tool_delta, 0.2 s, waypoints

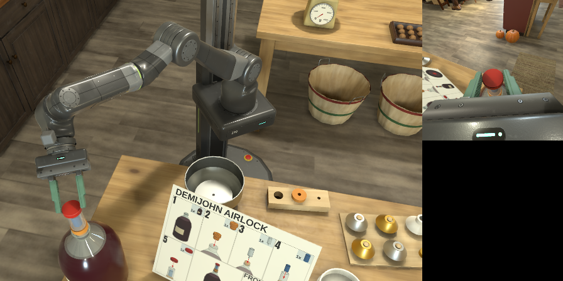R -295 739 475, 24 53 -81, -96 0 -28, 42. Base. Camera 1118, 2 73 68, 100 -3 0

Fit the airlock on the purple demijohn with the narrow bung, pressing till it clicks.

R500500500500500500490 B500500500
